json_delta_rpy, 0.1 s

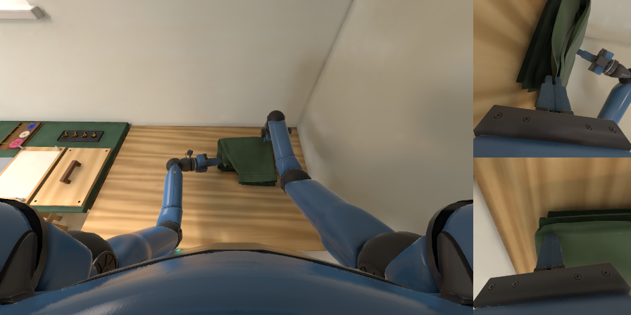R 693 -170 889, 21 2 -98, -97 -8 -21, 0. L 557 96 886, 35 -86 -38, 14 -35 92, 4. Base. Head 0 57. Camera 99 1 1639, 54 0 -84, 0 -100 0

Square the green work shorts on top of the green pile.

{"left": {"position": {"x": 0.0, "y": -0.3, "z": 0.8}, "grip": 0.17}}
